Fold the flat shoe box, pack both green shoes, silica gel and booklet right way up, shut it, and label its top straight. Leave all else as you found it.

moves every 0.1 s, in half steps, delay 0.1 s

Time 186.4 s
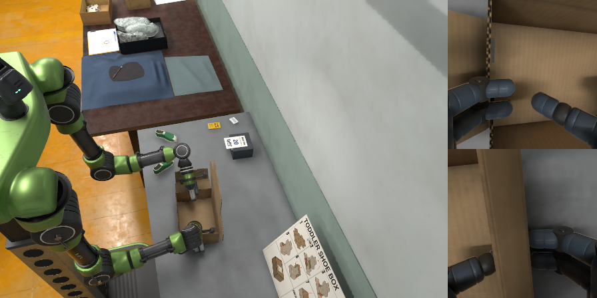C550 R483857411517598502515500401007t500489626i512512627m488512627e397792359 L475839460521596479512476404016t500517629i512485631m488484631e378792468

R496534500
R498538498m500494499 Li500497501
R498540498 Lm500498502
hold
hold
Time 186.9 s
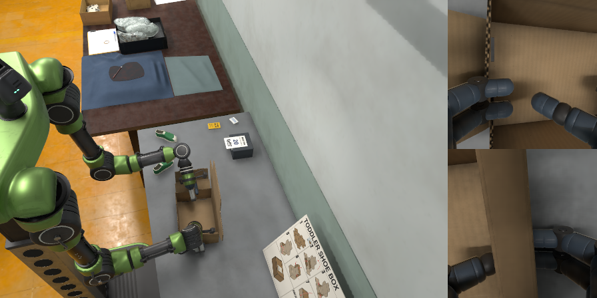C550 R483858411517599502515500401005t500491625i512513628m488513628e398792359 L475839460521596479512476404016t500517629i512483632m488484630e378791468

Li500499500
hold
Lm500497502
hold
Li500500499
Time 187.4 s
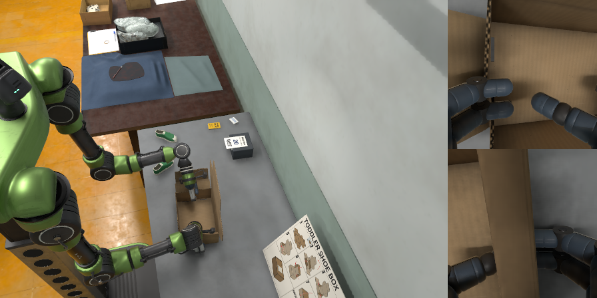C550 R483858411517599502515499401005t500491625i512513628m488513628e398792359 L475839460521596479512476404016t500517629i512483631m488485630e378791468

R496528498502498500500 L496488502501500494500t500509500i500491499m500487502
R496516500 L491452509504500481500t500516500i500481499m500478502
R496510500 L490422521511498471500i500484499m500475500
L494408537516496464500i500492500m500489499
R496510502502500498500 L496416553518496466500m500500499
